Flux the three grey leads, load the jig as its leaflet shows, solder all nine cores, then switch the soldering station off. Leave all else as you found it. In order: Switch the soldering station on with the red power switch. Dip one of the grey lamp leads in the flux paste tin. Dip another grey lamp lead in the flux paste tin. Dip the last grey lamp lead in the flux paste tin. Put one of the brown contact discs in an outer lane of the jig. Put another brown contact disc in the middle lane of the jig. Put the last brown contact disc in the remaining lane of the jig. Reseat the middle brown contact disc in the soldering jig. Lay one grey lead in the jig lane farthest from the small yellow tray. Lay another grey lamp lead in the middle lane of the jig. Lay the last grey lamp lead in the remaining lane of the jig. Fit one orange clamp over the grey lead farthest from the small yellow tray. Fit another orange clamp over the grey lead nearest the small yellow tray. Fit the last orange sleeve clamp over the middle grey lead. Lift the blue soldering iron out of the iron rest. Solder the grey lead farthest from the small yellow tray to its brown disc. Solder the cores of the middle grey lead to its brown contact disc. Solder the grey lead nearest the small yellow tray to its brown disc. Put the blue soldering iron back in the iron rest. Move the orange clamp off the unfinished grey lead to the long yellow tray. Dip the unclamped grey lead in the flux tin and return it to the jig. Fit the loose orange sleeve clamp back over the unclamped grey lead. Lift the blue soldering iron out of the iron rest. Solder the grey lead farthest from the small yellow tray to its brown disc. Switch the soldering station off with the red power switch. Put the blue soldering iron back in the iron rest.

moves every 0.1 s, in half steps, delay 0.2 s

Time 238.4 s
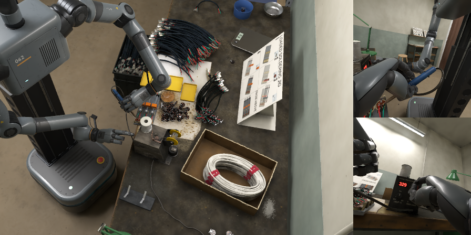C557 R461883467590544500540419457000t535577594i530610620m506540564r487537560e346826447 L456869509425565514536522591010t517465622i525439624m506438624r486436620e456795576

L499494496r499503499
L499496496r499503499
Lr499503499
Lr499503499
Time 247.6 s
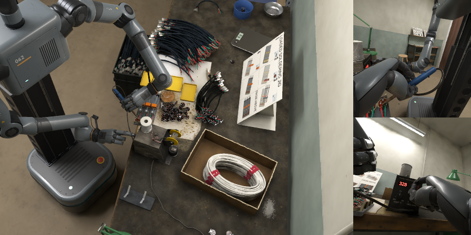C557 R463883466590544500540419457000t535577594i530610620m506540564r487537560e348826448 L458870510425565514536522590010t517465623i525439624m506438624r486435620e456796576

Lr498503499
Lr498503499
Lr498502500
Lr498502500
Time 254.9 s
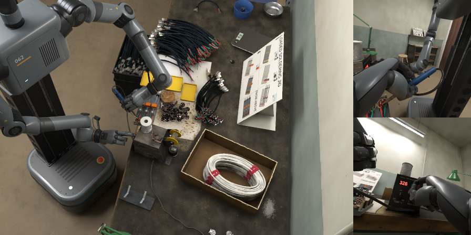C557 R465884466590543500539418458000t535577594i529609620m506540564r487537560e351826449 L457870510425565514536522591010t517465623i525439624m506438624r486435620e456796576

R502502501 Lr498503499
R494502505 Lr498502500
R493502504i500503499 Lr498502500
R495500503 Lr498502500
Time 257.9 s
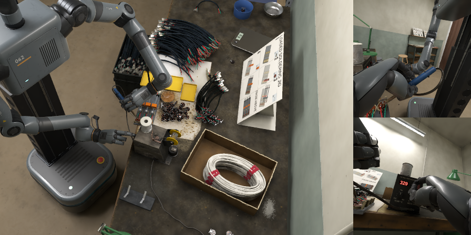C557 R464884466590544500540419458000t535577594i529610620m506540564r487537560e349826449 L457868509425565514536522591010t517465623i525439624m506438624r486436620e456795576

Lr498503499
Lr498502499
L500502500r498502500
L499506502r498502500
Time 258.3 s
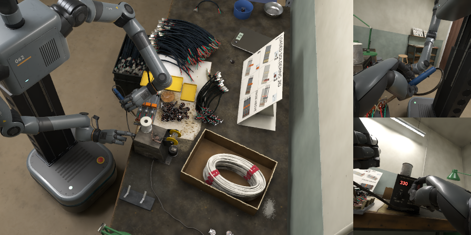C557 R464884466590544500540419458000t535577594i529610620m506540564r487537560e349826449 L457868509425565514536522591010t517465623i525439624m506438624r486436620e456795576

L499506502r498502500
L500506500r498503499
L500504500r498503499
L500502500r498503499
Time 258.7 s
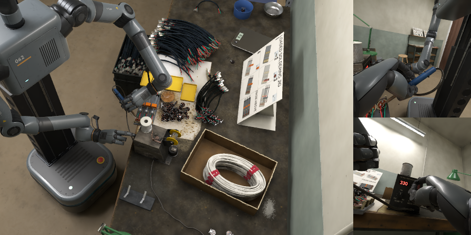C557 R464884466590544500540419458000t535577594i529610620m506540564r487537560e349826449 L457869509425565514536522591010t517465623i525439624m506438624r486435620e456796576

L500502500r498503499
Lr498503499
Lr498502499
Lr498502500
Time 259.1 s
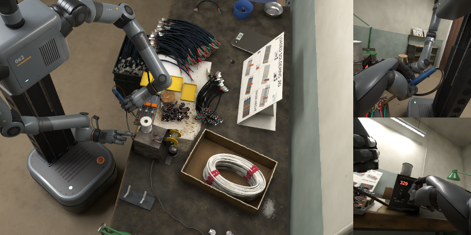C557 R464884466590544500540419458000t535577594i529610620m506540564r487537560e349826449 L457870509425565514536523590010t517465623i525439624m506438624r486436620e456796576

Lr498502500
Lr498502500
Lr498503499
Lr498503499
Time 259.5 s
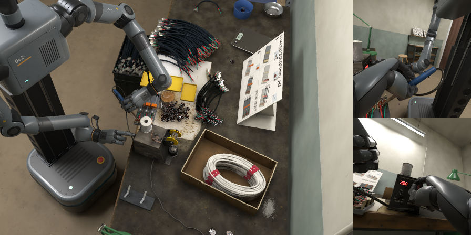C557 R464884466590544500540419458000t535577594i529610620m506540564r487537560e349826449 L457870509425565514536522591010t517465623i525439624m506438624r486435620e456796576

Lr498503499
Lr498502500
Lr498502500
Lr498503499
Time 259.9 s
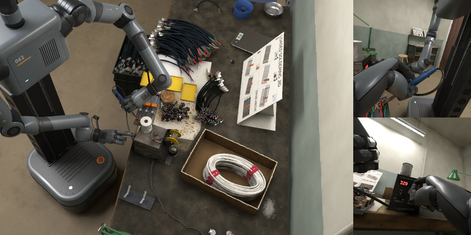C557 R464884466590544500540419458000t535577594i529610620m506540564r487537560e349826449 L457870509425565514536522591010t517465623i525439624m506438624r486435620e456796576

Lr498503499
Lr498503499
Lr498502500
Lr498502500
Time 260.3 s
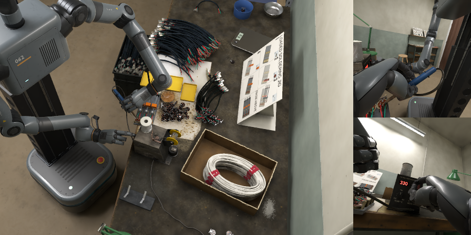C557 R464884466590544500540419458000t535577594i529610620m506540564r487537560e349826449 L457870509425565514536522591010t517465623i525439624m506438624r486436620e456796576

L501500502r498503499
Lr498503499
L501498504r498503499
R505500497 Lr498503499
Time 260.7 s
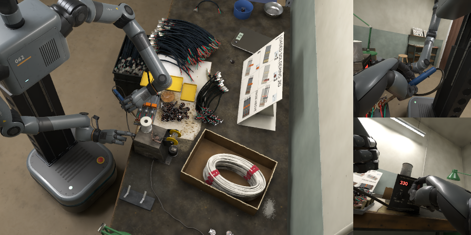C557 R464884466590544500540419458000t535577594i529610620m506540564r487537560e349826449 L457870509425565514536522590010t516465623i525439624m506438624r486435620e456796576

R512500495 L499500502r498503499
R512500495 Lr498503499
Lr498502500
R507500498 Lr498502500
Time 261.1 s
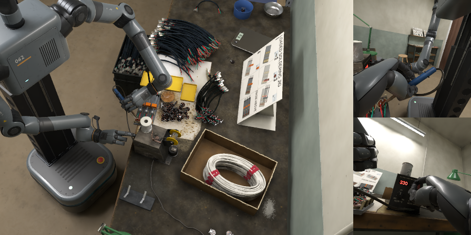C557 R465884466590544500540419458000t535577594i529609620m506540564r487537560e351826449 L457870510425565514536523590010t516465623i525439624m506438624r486435620e456796576

Lr498503500
Ri500501500 Lr498503499
Lr498503499
Lr498503499
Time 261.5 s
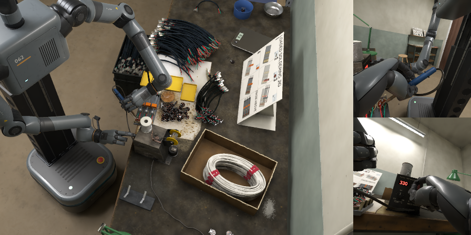C557 R465884466590543500539418458000t535577594i529608621m506540564r487537560e351826449 L457870510425565514536522590010t516465623i525439624m506438624r486435620e456796576

Ri500502500 Lr498503499
R502502501i500503499 Lr498503499
R494502505 Lr498503499
R493500504i500503499 Lr498503499
